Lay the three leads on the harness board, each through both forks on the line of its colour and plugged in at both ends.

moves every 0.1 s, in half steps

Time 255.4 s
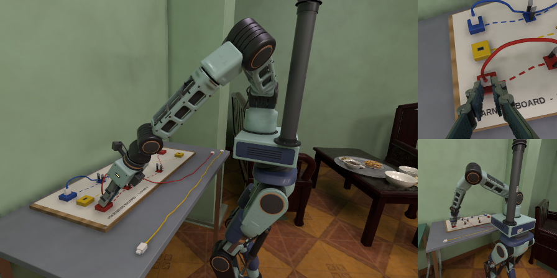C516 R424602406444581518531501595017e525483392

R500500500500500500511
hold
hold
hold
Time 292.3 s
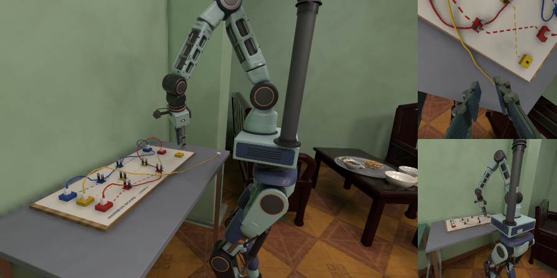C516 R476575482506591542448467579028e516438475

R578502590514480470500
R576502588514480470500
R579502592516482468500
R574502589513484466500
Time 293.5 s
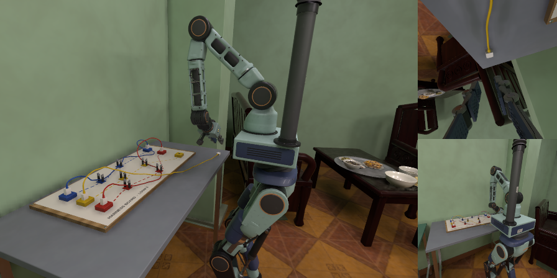C516 R518590536533558574409500540028e491461493

R515544515502480500500
R508524507500486502500
hold
hold
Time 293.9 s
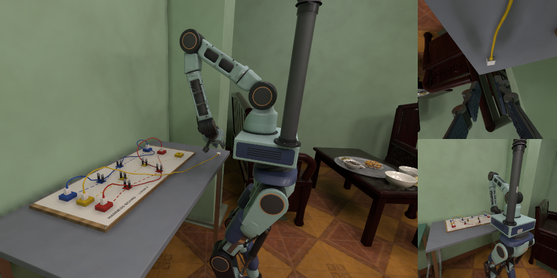C516 R520596538526557578405501531028e484470494

R500500498
R500502500500502500500
R498510509500508500500
R494518520498514502500
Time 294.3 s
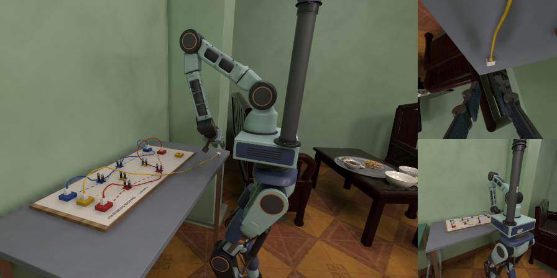C516 R520597538527557578406500533028e484471494

R490528531498520502500
R491534535498524500500
R492534530500522500500
R495532524500518502500
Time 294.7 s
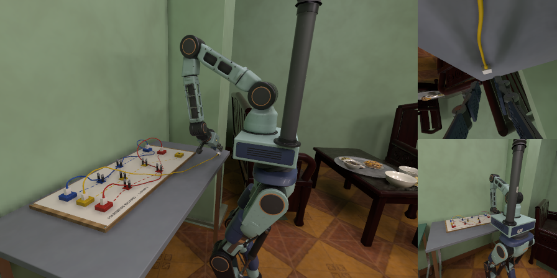C516 R518603545539557572412500548028e484475501

R497528515
R502524508498502500500
R503518505
R503512503500500500500
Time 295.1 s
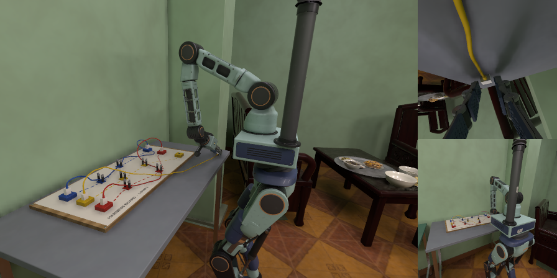C516 R518609548542558570414500552028e483480504

R500506502
hold
hold
R500500500500500500472
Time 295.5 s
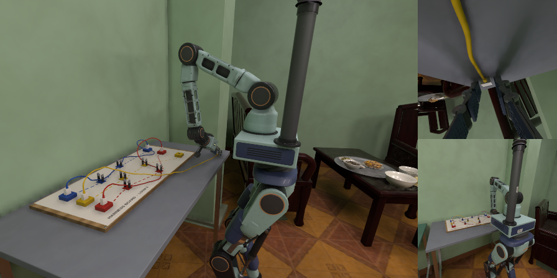C516 R518609548542558570414500552028e482481504

R498502498
hold
R500502500
R500502500
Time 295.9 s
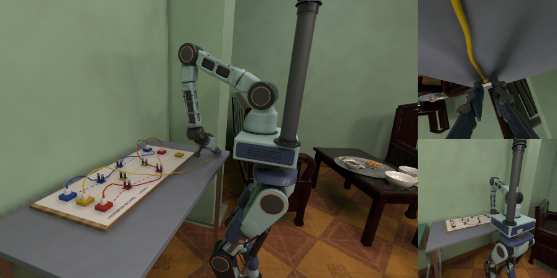C516 R518610548542557570414500552017e482481504

hold
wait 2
R500498500
R500480500499502504500
R502454500498506511500
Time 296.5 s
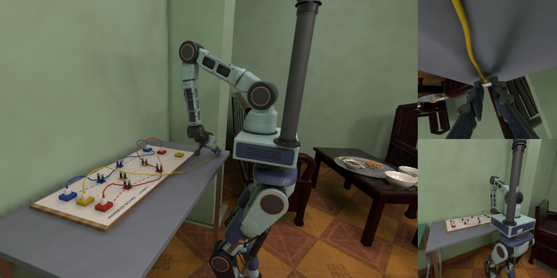C516 R518607548542559569415498553017e483479504

R501430504495516524500
R498418509493524534500
R499420513493530542500
R497430513493532544500
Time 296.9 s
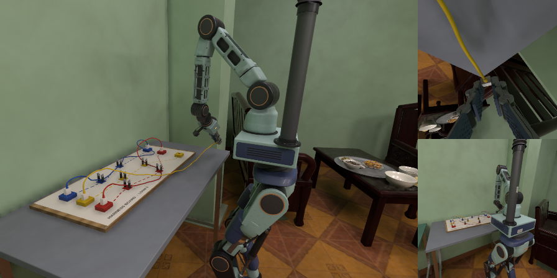C516 R517590550535573559429480568017e503454503

R495436515493532544500
R495438515493530544500
R493440516491530545500
R487440517491530545500
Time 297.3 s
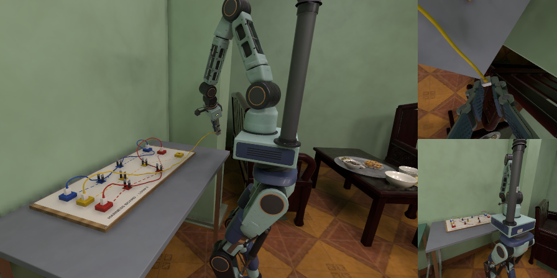C516 R516576553520586547456465583017e527437497

R478444521493532544500
R472450524493532544500
R463454528493530544500
R456458532493530544500
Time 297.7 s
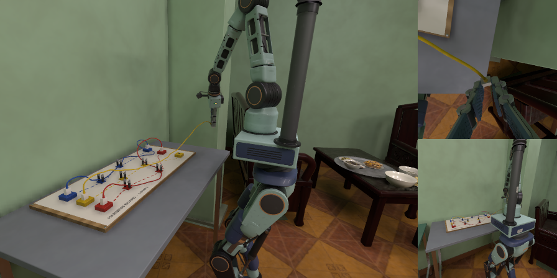C516 R509565558500592539490461591017e542431489

R444466534494530546500
R432472537494530546500
R425476541492530547500
R419482542492530547500
